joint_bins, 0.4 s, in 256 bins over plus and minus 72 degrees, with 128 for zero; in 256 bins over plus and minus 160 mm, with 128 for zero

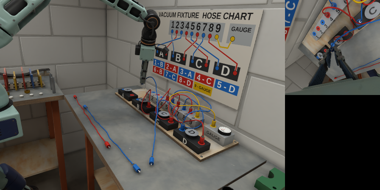R joints -8 43 -33 78 44 65 5, 643 -51 1020, 16 26 -95, -63 -71 -30, 14. Torso joints 386. Base. Camera -4 -705 1287, 66 66 -36, 72 -69 6

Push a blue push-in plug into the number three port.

122 133 127 122 118 106 112 0 128 128 128 128
